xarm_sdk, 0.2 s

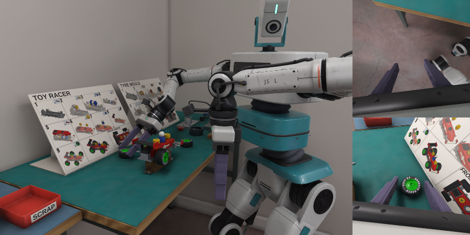R 556 -225 27, 73 13 -67, 18 -98 0, 74. L 422 250 72, 0 0 -100, -50 -87 0, 73. Base. Camera 765 764 392, -39 -89 -22, -92 40 1
right.set_servo_cartesian([555.8, -224.5, 27.2, 179.8, -48.2, 10.3])
right.set_gripper_position(492)
left.set_servo_cartesian([421.7, 250.1, 72.3, -179.9, -0.2, -30.0])
left.set_gripper_position(482)
base.move(0.0, 0.0, 0.0)

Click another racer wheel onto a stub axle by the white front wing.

right.set_servo_cartesian([555.8, -224.7, 25.7, 179.8, -48.1, 10.3])
left.set_servo_cartesian([421.6, 250.1, 72.4, -179.9, -0.2, -30.0])
base.move(0.1, -0.1, 0.0)
